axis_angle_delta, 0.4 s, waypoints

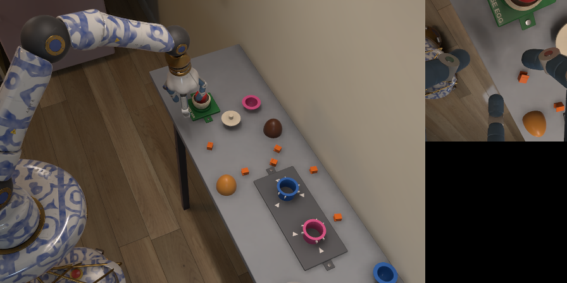R 547 289 119, 9 3 -100, 75 -66 4, 58, tips 0 -37 146, 32 18 147, -32 18 147. Base. Camera 410 -612 1181, 14 57 -81, 97 -23 0

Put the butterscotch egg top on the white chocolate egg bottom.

position: 5.7 -14.7 0.2; rotation: 0.38 -0.91 0.14 27.7; gripper: 7.9; thumb: 0.0 -1.1 0.0; index: 1.0 0.5 0.0; middle: -0.9 0.6 0.0
base: 0.0 0.0 0.0
